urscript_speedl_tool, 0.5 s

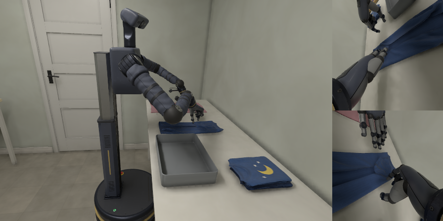R 228 483 1129, 13 99 -8, 69 -3 72, 28, tips 15 17 125, 15 76 126, 6 43 74, -10 40 66, -21 39 60. L 189 494 1374, 15 97 17, -47 -8 88, 30, tips 55 -104 74, 27 -144 97, 5 -154 102, -18 -145 97, -40 -123 85. Base. Camera 592, 1 35 94, 100 -4 0

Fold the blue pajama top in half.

speedl(in_tool([0.077, -0.108, -0.017, -0.09, -0.20, -0.46]), a=5) # right
rq_move(182) # right
set_thumb([0.000, 0.000, 0.000]) # right
set_index([0.000, 0.000, 0.000]) # right
set_middle([0.000, 0.000, 0.000]) # right
set_ring([0.000, 0.000, 0.000]) # right
set_little([0.000, 0.000, 0.000]) # right
speedl(in_tool([0.112, 0.045, -0.025, 0.08, -0.18, 0.13]), a=5) # left
rq_move(177) # left
set_thumb([0.000, 0.000, 0.000]) # left
set_index([0.000, 0.000, 0.000]) # left
set_middle([0.000, 0.000, 0.000]) # left
set_ring([0.000, 0.000, 0.000]) # left
set_little([0.000, 0.000, 0.000]) # left
set_base([0.000, 0.000, 0.000])
